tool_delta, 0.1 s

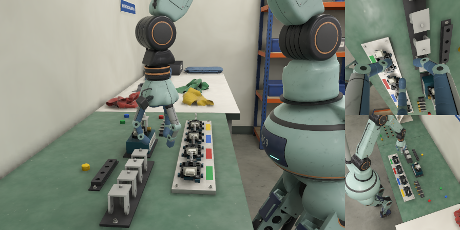R -33 252 693, 2 100 5, -64 -2 76, 54, tips 0 -35 147, 30 18 147, -30 17 146. Base. Camera 364, 0 27 96, 100 2 0

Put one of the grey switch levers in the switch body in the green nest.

R553481499500500489501t500500500i501500500m500501501 B500500500
